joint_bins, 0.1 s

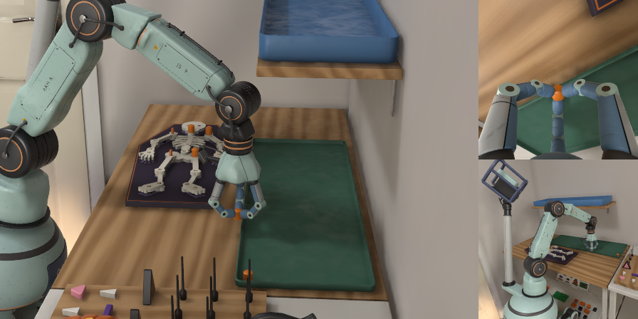R joints 18 14 94 5 59 -49, 486 -146 35, 1 0 -100, 88 48 1, 13, tips 0 -15 131, 13 7 132, -12 7 131. Torso joints 28. Base. Camera 566 -1541 745, -5 92 -38, 100 6 1

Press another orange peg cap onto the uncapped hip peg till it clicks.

120 120 140 126 123 136 0 128 128 128 128 128 128 128 128 128 128 128 128 128
